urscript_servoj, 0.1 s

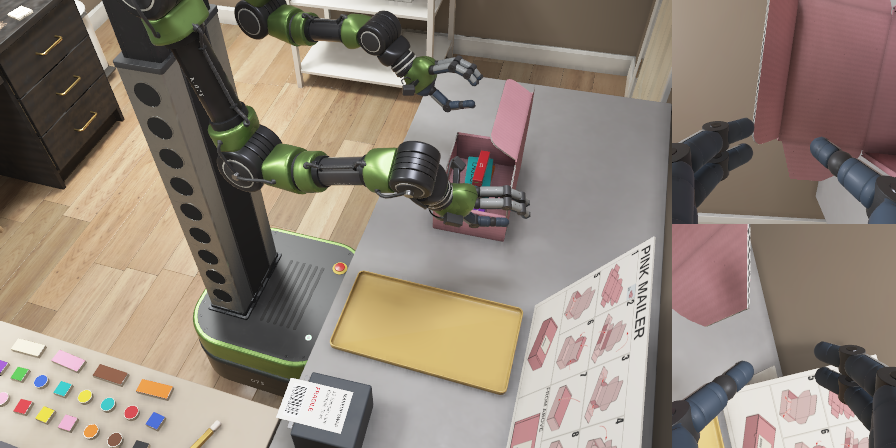R joints 6 9 102 23 -91 -12, 665 -179 204, 85 33 -40, 47 -15 87, 49, tips 0 -34 145, 12 33 147, -12 33 147. L joints -14 -22 126 -1 -57 6, 522 121 231, 98 -17 -7, -8 -6 -100, 45, tips 0 30 144, 12 -32 146, -12 -33 146. Torso joints 694. Base. Camera 715 -1003 1096, -29 60 -75, 93 35 -9
servoj([0.1034, 0.1560, 1.7734, 0.3951, -1.5830, -0.2082]) # right
rq_move(156) # right
set_thumb([0.000, -0.034, 0.145]) # right
set_index([0.012, 0.033, 0.147]) # right
set_middle([-0.012, 0.033, 0.147]) # right
servoj([-0.2504, -0.3908, 2.1920, -0.0139, -0.9912, 0.1109]) # left
rq_move(163) # left
set_thumb([0.000, 0.030, 0.144]) # left
set_index([0.012, -0.032, 0.146]) # left
set_middle([-0.012, -0.033, 0.146]) # left
set_torso([0.694])
set_base([0.000, 0.000, 0.0000])

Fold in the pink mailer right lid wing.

servoj([0.1026, 0.1576, 1.7704, 0.3940, -1.5820, -0.2074]) # right
rq_move(154) # right
servoj([0.1121, -0.3546, 2.1992, 0.3556, -1.2463, -0.3233]) # left
rq_move(149) # left
set_thumb([0.000, 0.035, 0.145]) # left
set_index([0.012, -0.034, 0.146]) # left
set_middle([-0.012, -0.034, 0.146]) # left
set_base([0.000, 0.000, 0.0001])
